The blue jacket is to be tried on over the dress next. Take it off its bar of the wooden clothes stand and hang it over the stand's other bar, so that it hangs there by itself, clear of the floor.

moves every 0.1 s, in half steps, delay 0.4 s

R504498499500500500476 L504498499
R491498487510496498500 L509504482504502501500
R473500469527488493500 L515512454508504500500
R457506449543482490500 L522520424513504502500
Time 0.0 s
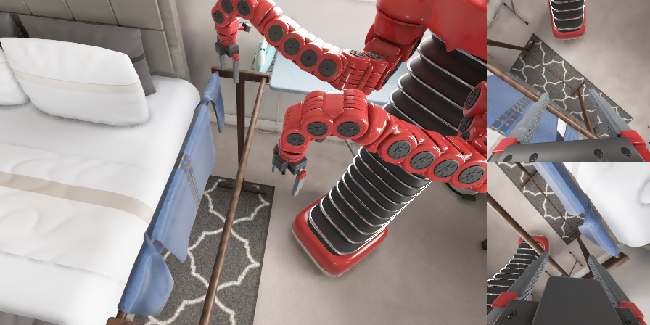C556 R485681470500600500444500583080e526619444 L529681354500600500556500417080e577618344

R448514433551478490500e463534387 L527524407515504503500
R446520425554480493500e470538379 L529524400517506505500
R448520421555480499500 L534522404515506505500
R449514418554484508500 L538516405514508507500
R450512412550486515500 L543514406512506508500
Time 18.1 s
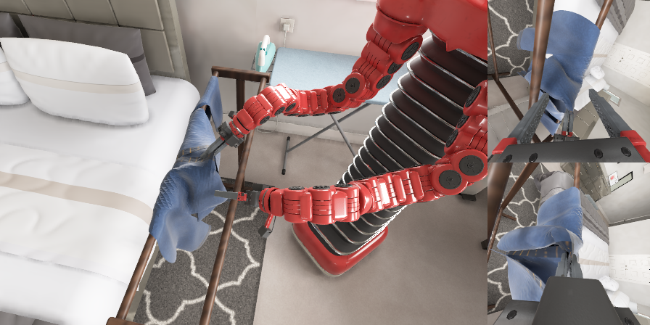C556 R465701387427558464435426513005e544688442 L485693350426556537434428476080e581671341

L492504532471494508500
hold
hold
hold
hold
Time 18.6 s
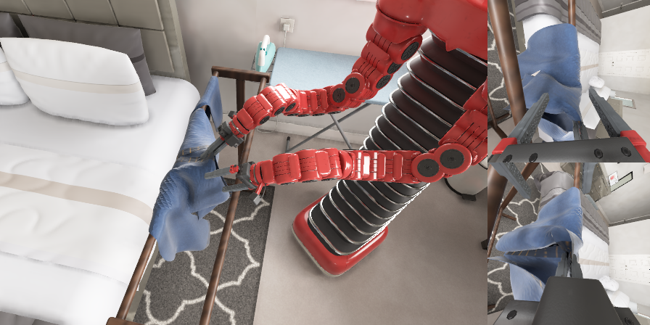C556 R465701387427558464435426513005e544688442 L476696362416554511447416507080e578677369

hold
hold
L504496499
L506496497
hold
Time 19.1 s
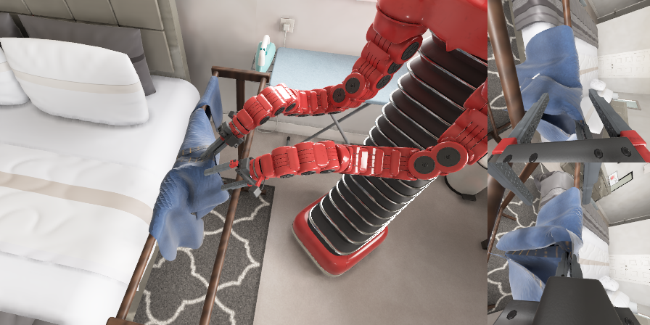C556 R465701387427558464435426513005e544688442 L475697364415553506448415510080e579678373

hold
hold
hold
hold
hold
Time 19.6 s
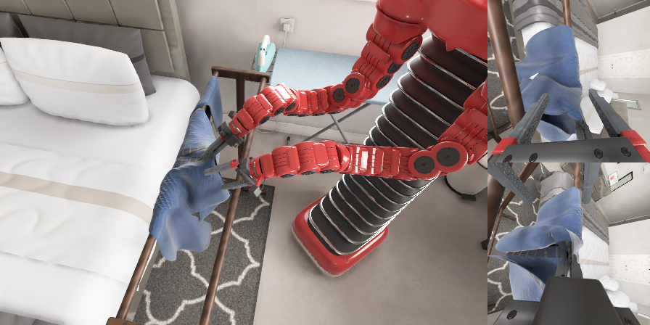C556 R465701387427558464435426513005e544688442 L476696364415553506448415510080e579678373

hold
hold
hold
hold
hold
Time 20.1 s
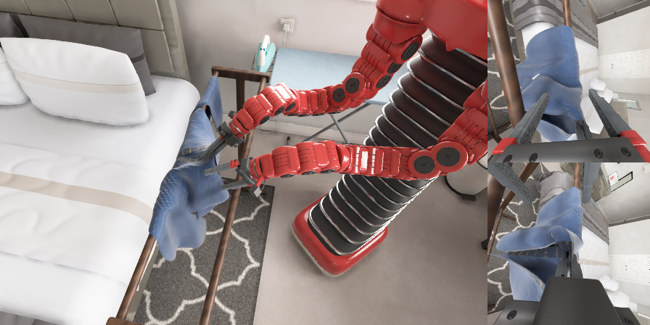C556 R465701387427558464435426513005e544688442 L476696364415553506448415510080e579678373

hold
hold
hold
hold
hold
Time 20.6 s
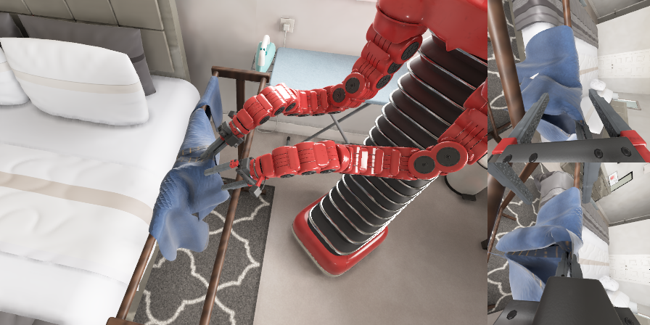C556 R465701387427558464435426513005e544688442 L476696364415553506448415510080e579678373

hold
hold
hold
hold
hold
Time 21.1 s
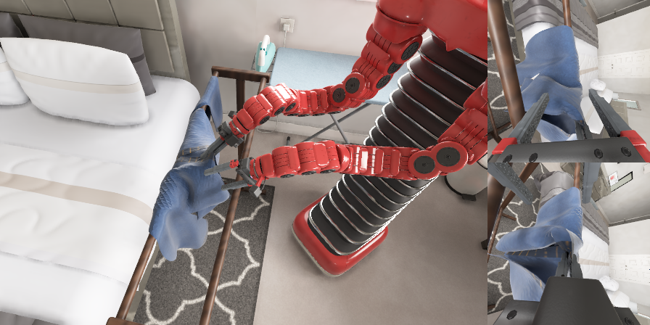C556 R465701387427558464435426513005e544688442 L476696364415553506448415510080e579678373

hold
hold
hold
hold
hold
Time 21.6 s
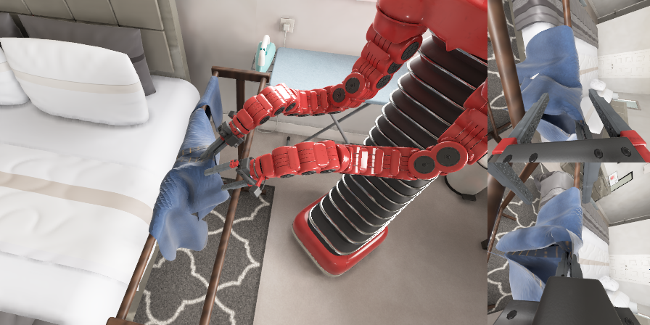C556 R465701387427558464435426513005e544688442 L476696364415553506448415510080e579678373

hold
hold
hold
hold
hold
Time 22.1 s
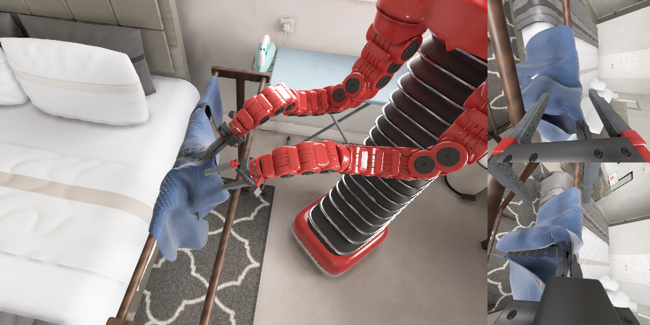C556 R465701387427558464435426513005e544688442 L476696364415553506448415510080e579678373

hold
hold
hold
hold
hold
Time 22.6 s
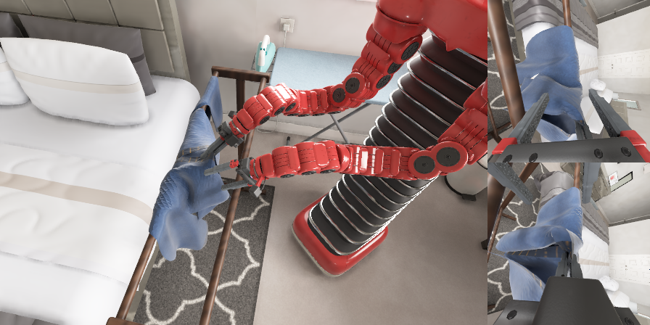C556 R465701387427558464435426513005e544688442 L476696364415553506448415510080e579678373

hold
hold
hold
hold
L520472517505508493500
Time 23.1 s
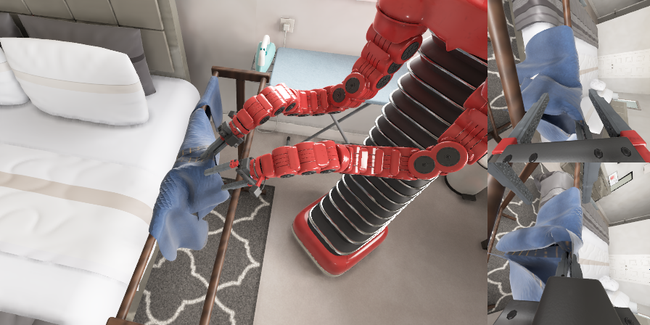C556 R465701387427558464435426513005e544688442 L476696364415553506448415510080e579678373

L533450532510518488500
L535438544515524481500
L528448550514528479500
L512466549514526479500
L496488542511522482500
L472518536510516488500
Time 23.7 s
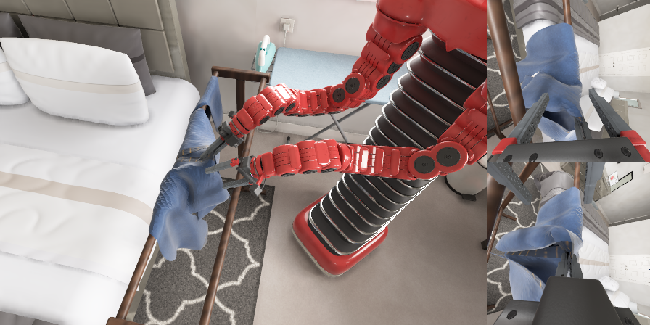C556 R465701387427558464435426513005e544688442 L477694365417555510446416510080e578676373

L453544532505510493500
L442560528
L440562524
L443556521
L451550518
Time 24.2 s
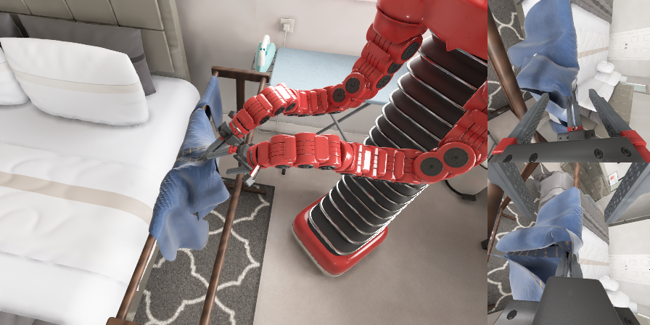C556 R465701387427558464435426513005e544688442 L478688374427563526438423513080e574665363

L458540514
L467528510
L481518506
hold
L500500500500498500500
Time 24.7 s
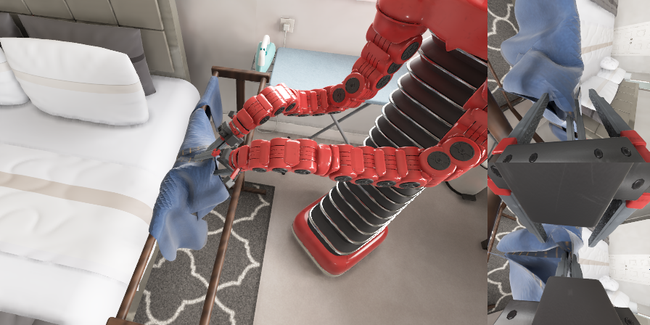C556 R465701387427558464435426513005e544688442 L466700380429564529437424514080e565659357

L504496501500498500460
L506496499500498500460
L506496499500500500460
L504498499500500500460
L504496501500500502460
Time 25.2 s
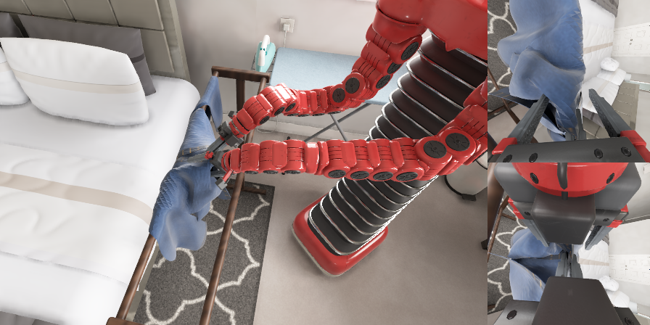C556 R465701387427558464435426513005e544688442 L461704381429564529437423513080e561656358

L504496501500500502490
L506494501500500502490
L506496499500500500492
L506496499500500500491
L504496499500500500492
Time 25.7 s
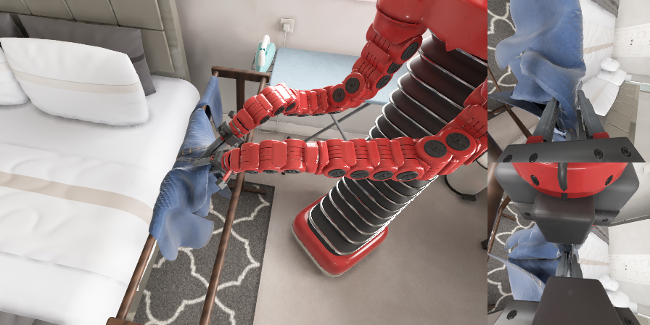C556 R465701388427558464435425514005e544688442 L461704381429564528437424513028e561656358

L506498501500500500495
L506498501500500500495
hold
hold
hold
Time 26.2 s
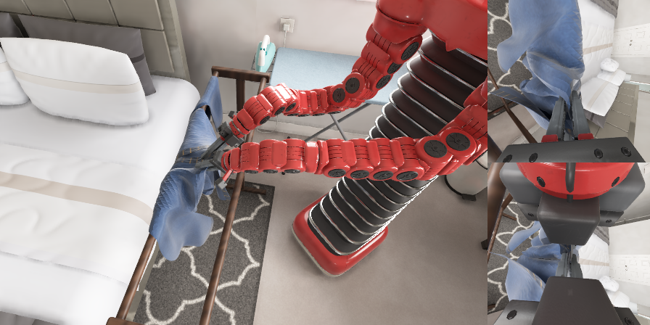C556 R465701387427558464434426513005e544688442 L461704381428564528437423513010e560656358

hold
hold
hold
hold
hold
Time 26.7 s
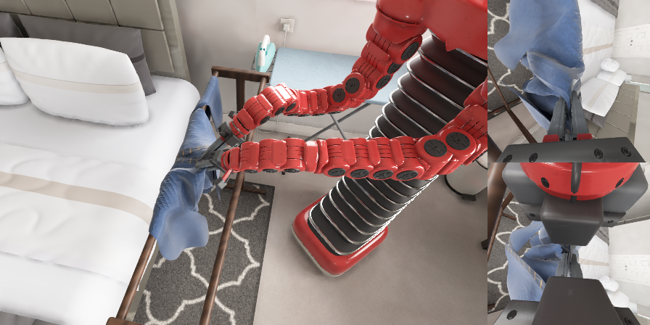C556 R465701387427558464435425513005e544688442 L461704381429564528437424513008e560655358

hold
hold
hold
hold
hold
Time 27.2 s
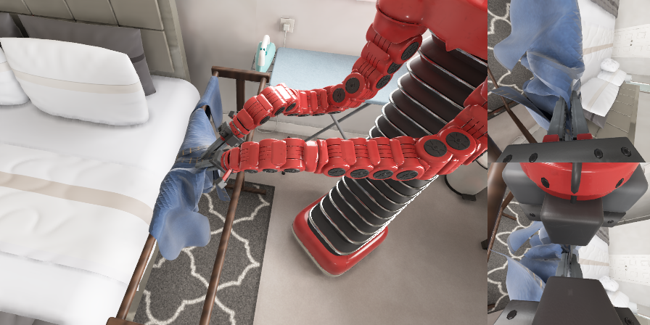C556 R465701387427558464435425513005e544688442 L461704381429564528437424513008e560655358

hold
hold
hold
hold
hold
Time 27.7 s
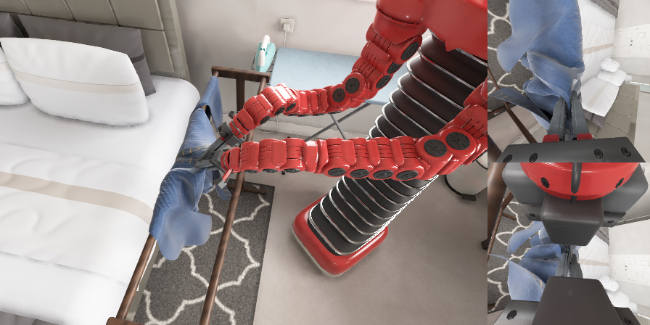C556 R465701387427558464435425513005e544688442 L461704381429564528437424513008e560655358

hold
hold
hold
hold
hold
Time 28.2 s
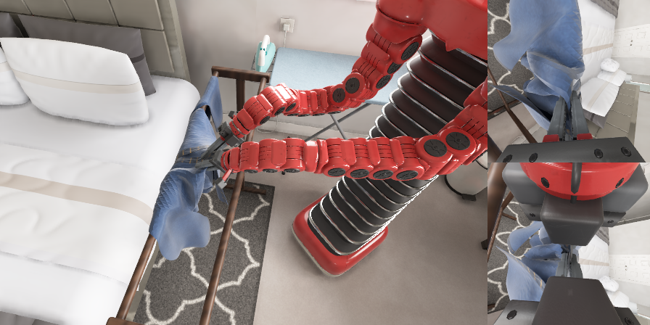C556 R465701387427558464435425513005e544688442 L461704381429564528437424513008e560655358

hold
hold
hold
hold
hold
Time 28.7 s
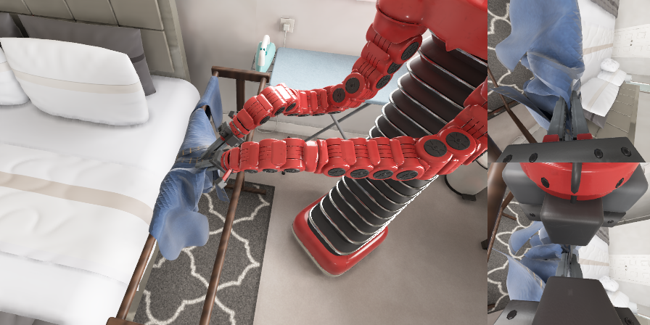C556 R465701387427558464435425513005e544688442 L461704381429564528437424513008e560655358

hold
hold
hold
hold
hold
hold
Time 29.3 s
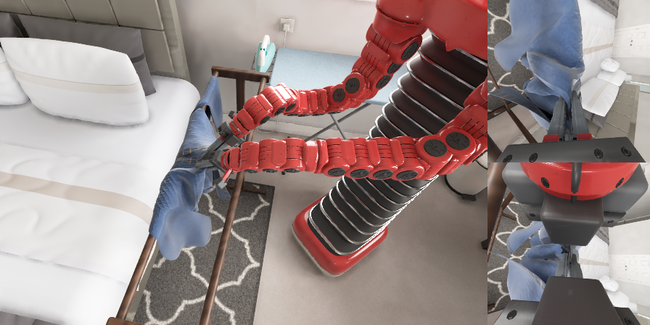C556 R465701387427558464435425513005e544688442 L461704381429564528437424513008e560655358

hold
R502494500498500500540
R502500500498500500540
R502502500500500500539
hold
R504498499500500500500 L506494499
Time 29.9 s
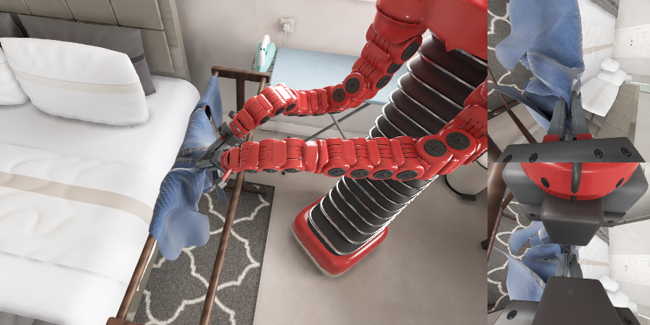C556 R465701387427558464435425513005e544688442 L461704381429564528437424513008e560655358

hold
R504496499500500500510
R513486504
R528470507500500500500
R544456516
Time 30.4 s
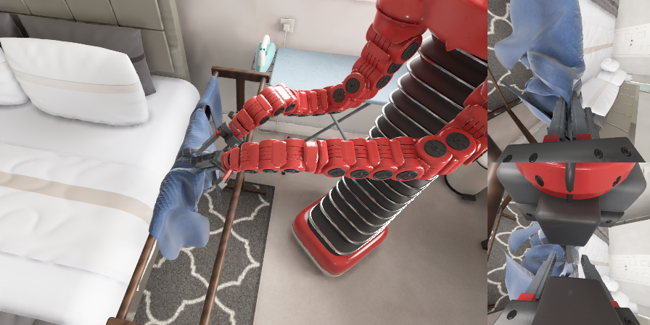C556 R465701387427558464435425513050e544688442 L461704381429564528437424513008e560656358

R553450522500500500520
R560456533502502498500
R564466545506506497500
R560476555509510494500e511474537
R551486563511514494500e505462548
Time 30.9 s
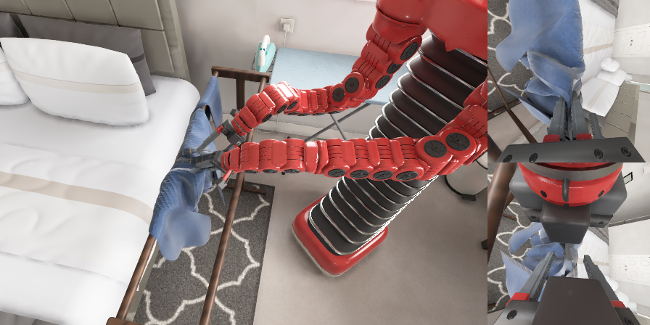C556 R467698388427558464435425513060e545687444 L461704381429564528437424513008e560656358

R544490569513516493500e500444563
R534494569515514493500e497418580
R525500564515514493500e501392586
R516506562515514491500e509382578
R512508561512516489500e504404552
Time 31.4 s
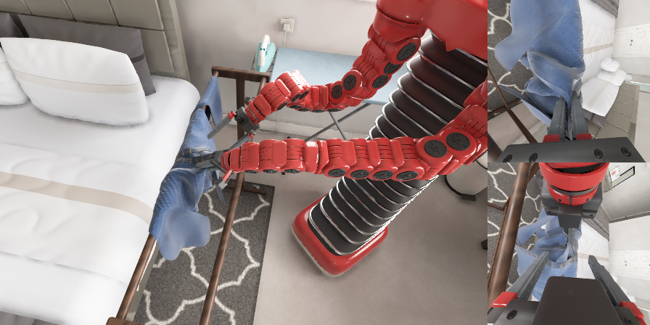C556 R478692397426560469434426514080e548683450 L461704381429564528437424513008e560656358

R503520569513518491500e508458529
R496534572515518493500e506506511 L506496499
R493532558513514495500e504526501
R497520537
hold
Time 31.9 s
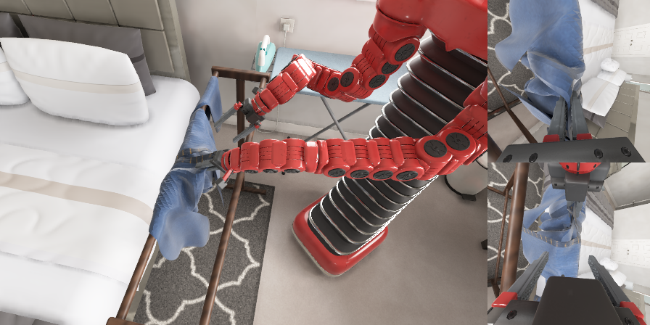C556 R482692409427566482432428513080e548665465 L461704381429564528437424513008e560656358

hold
hold
hold
hold
R504498497
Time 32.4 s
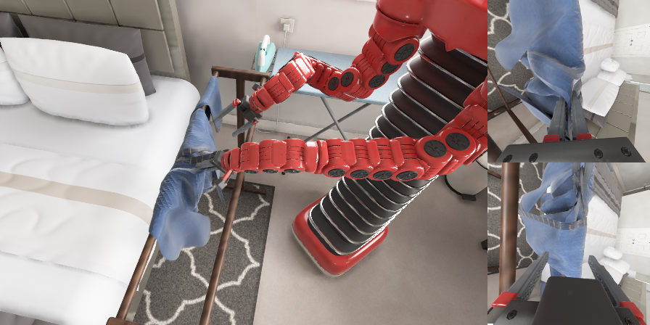C556 R481698419428569493431429514080e550667467 L461704381429564528437424513008e560656358

R505498495
R507498493
R507496495
hold
hold
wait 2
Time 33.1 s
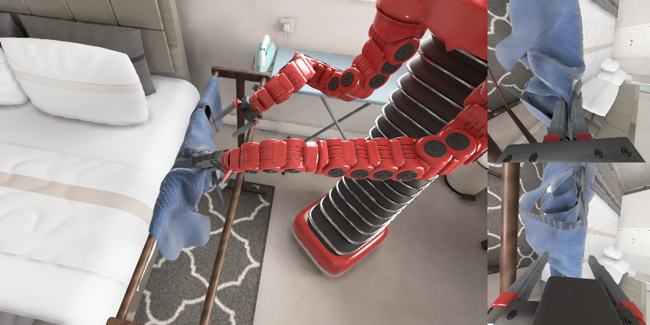C556 R481698419428569493431429514080e549667466 L461704381429564528437424513008e560656358

R490510480495494505500e502530489
R476524460490486510500e507562482
R461540449486482513500e507586474
R452546452486484513500e506592468
R442552465e501582463
R436554474495494505500e491570455
R435558482e485554454
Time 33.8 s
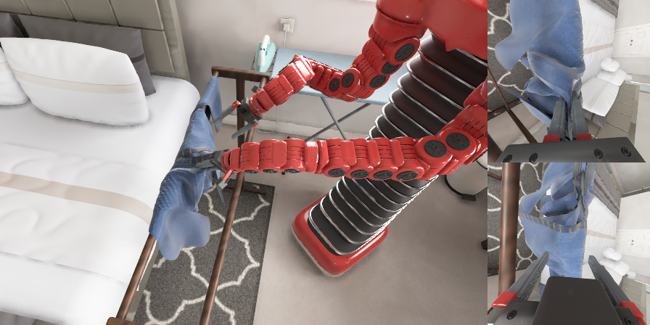C556 R480699416427568490432428514080e550670465 L461704381429564528437424513008e560656358

R440556483
R444552487
R451544487
R459536488
R467528490
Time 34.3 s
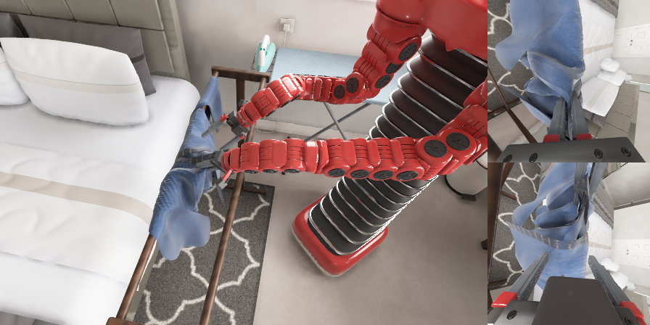C556 R468709409425563480434426514080e549685458 L461704381428564528437424513008e560656358

hold
R493508497
R500500498
R502498500500500502490
R502498500500500500490
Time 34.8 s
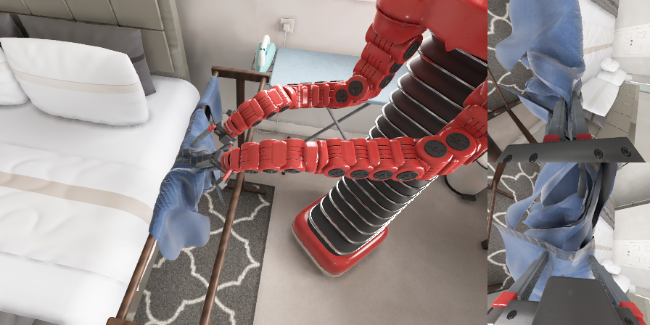C556 R458718406425563480434426513080e546689451 L461704381429564528437424513008e560656358

R502498500500500500490
R504498499500500500490
R504498499500500500490
R504496499500500500490
R502496500500500500490
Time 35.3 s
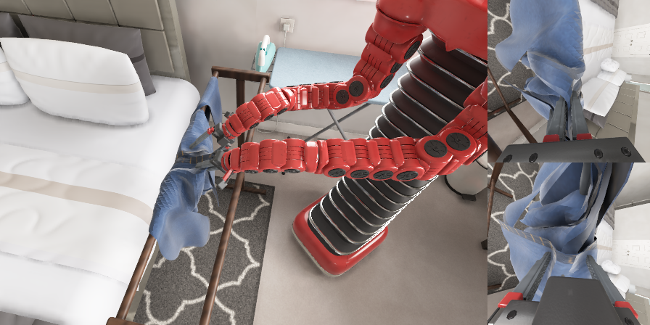C556 R457719406425563480435426513070e545690450 L461704381428564528437424513008e560656358

R502496500500500500490
R502498500500500500490
R504498499500500500490
R504498499500500500490
R504498499500500500490
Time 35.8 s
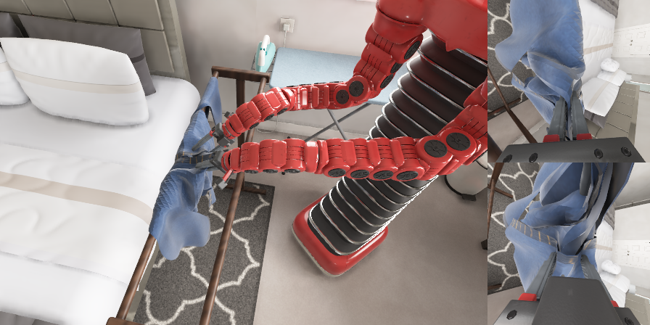C556 R457719406425563480434426513048e545690450 L461704381428564528437424513008e560656358

R502496500500500500490
R502498500500500500490
R502496500500500500490
R504498499500500500490
R504498499500500500490
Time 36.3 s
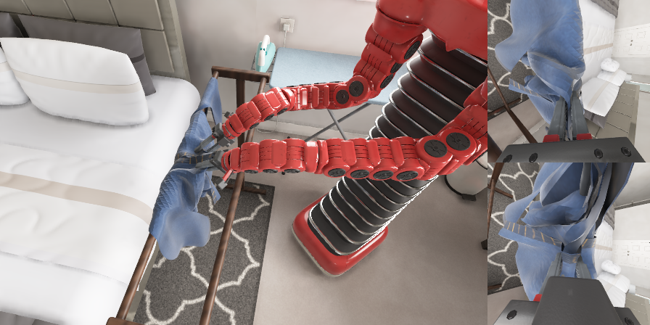C556 R457719406425563480434426513025e545690450 L461704381429564528437424513008e560656358

R504498501500500500490
hold
hold
hold
hold
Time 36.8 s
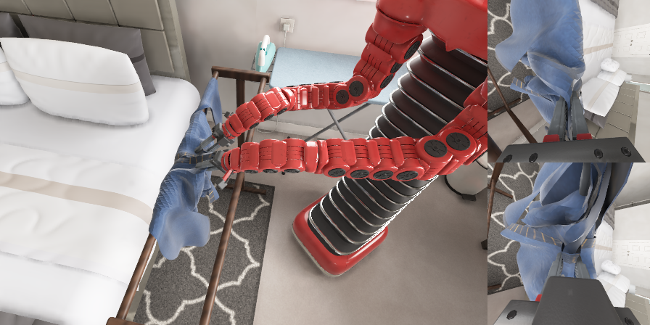C556 R457719406425563480434426513022e545690450 L461704381429564528437424513008e560656358

hold
hold
hold
hold
hold
hold
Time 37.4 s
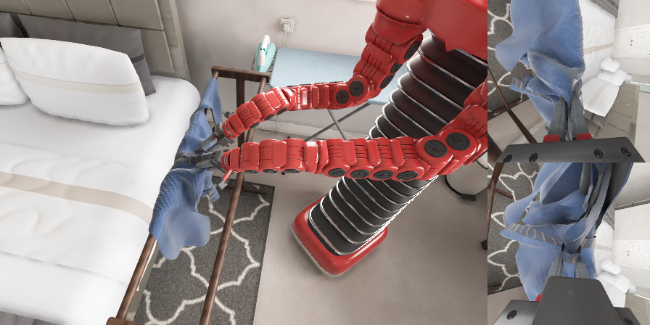C556 R457719406425563480434426513022e546690451 L461704381429564528437424513008e560656358

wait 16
R507464496498498500500 L506480497502502502500
R515432493496496499500 L503464495
R520402490491494498500 L505448493504502501500
R526390487491492498500 L506438491504502501500
R528384484489492498500 L510432488
R533384481491492498500 L510428488505502503500
R535386481491492498500 L514424487
R537384479491492498500 L514418487505502503500
R539386478491492498500 L517416482
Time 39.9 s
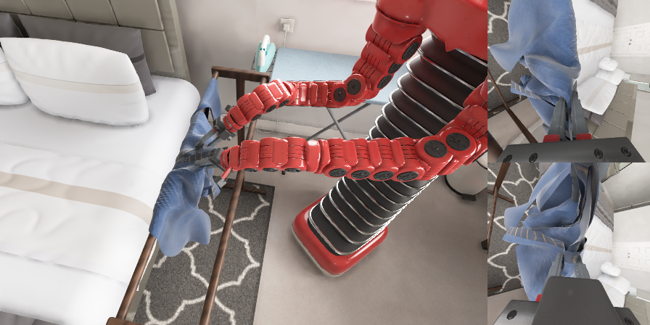C556 R459708405426563476433427514022e544685452 L461699380429563530437423512007e561654357

R540386476489492498500e472430501 L519416482504502501500e501476485
R544386473489490498500e476420511 L522408479504504501500e502454471
R547386468487488496500e480408520 L532406477506506499500e507448462
R549388468485486497500 L540398468506506499500
R554390463483486495500 L554392463508506498500
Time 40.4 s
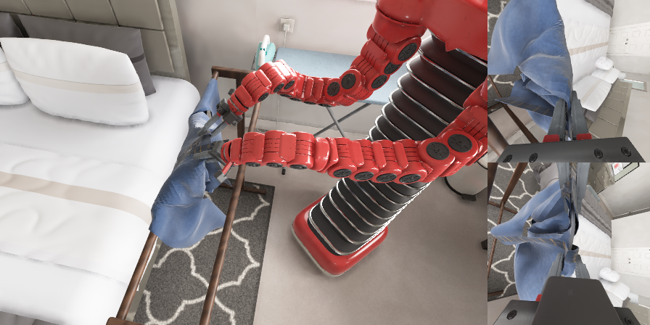C556 R465687401428562469432429515022e539674453 L462685378428562532438422511007e562649354

R559388458483486497500 L561384457508506498500
R559396458485486497500 L565388457507508496500
R545422469489490498500e502428510 L551412468e512452457
R527454480 Le507466472
R513478493
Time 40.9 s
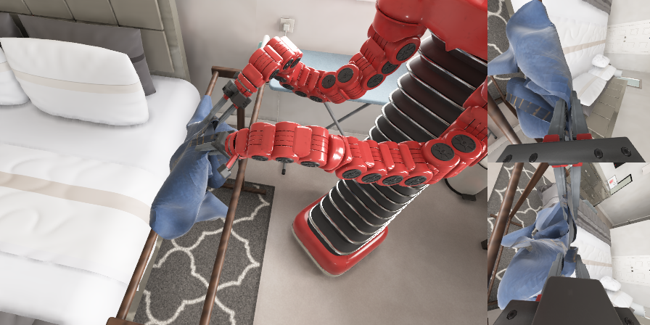C556 R473666395432561458429431516022e535658456 L467667373429561535438422510007e564642348

L508490500
hold
R504496501
hold
hold
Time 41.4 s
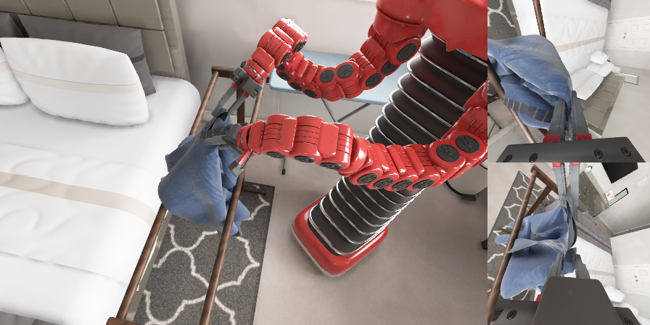C556 R480653389436559450427434516022e534647457 L475653367431561539437423510007e566635341

hold
R506496499 L506494497
hold
hold
L506496499500500502500
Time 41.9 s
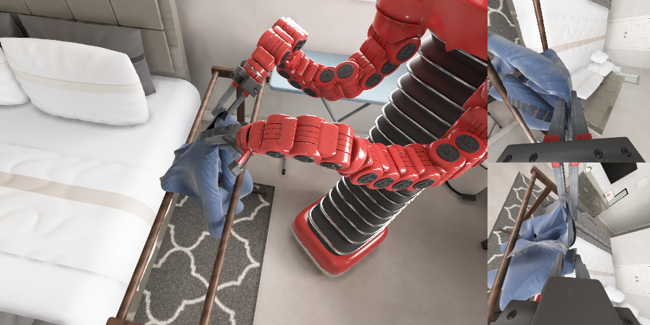C556 R480653390436558450427434516022e534647458 L476653367432561540437423510008e566634341

hold
hold
hold
hold
hold
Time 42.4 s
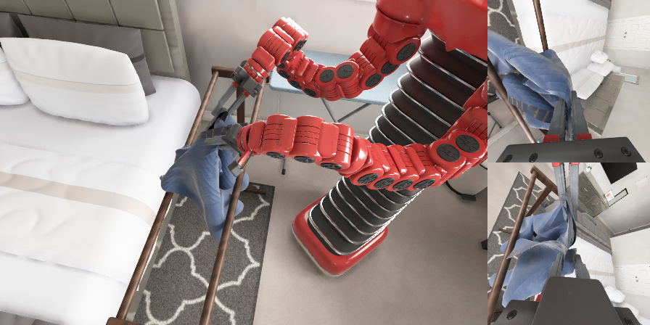C556 R480653390436558450427434516022e534647458 L476653366432561540437423510007e567634341

hold
hold
hold
hold
hold
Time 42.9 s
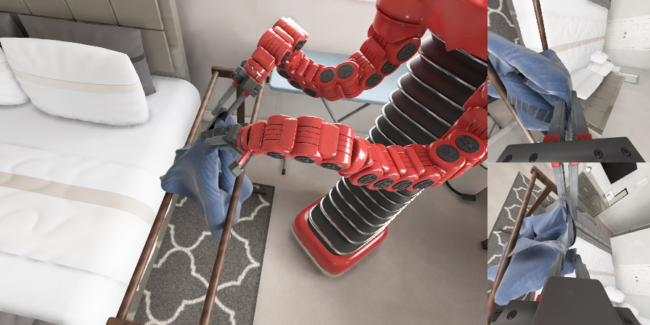C556 R480653390436558450427434516022e534647458 L476653366431561539437423510007e567635341

hold
hold
hold
hold
hold
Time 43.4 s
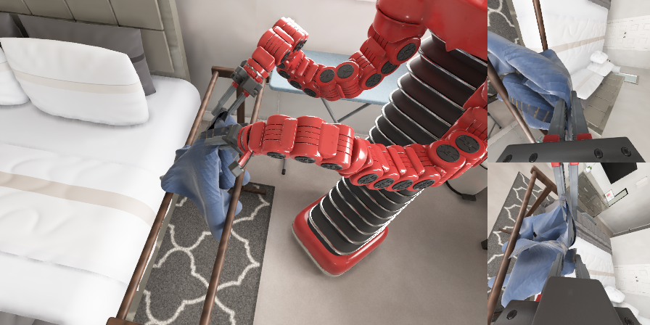C556 R480653390436558450427434516022e534647458 L476653366431561539437423510007e567635341

hold
hold
hold
hold
hold
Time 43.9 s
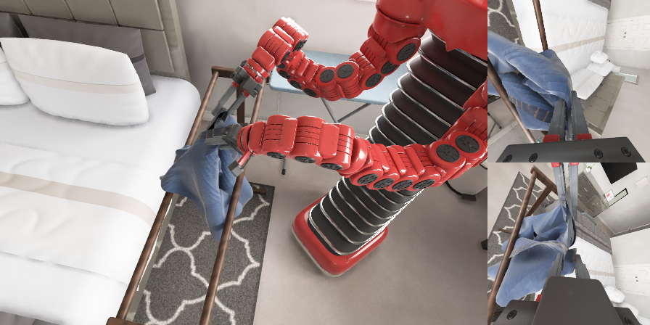C556 R480653390436558450427434516022e534647458 L476653366431561539437423510007e567635341

hold
hold
hold
hold
hold
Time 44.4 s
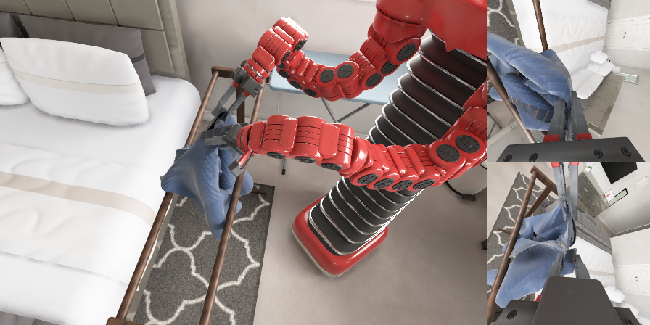C556 R480653390436558450427434516022e534647458 L476653366431561539437423510007e567635341

hold
hold
hold
hold
hold
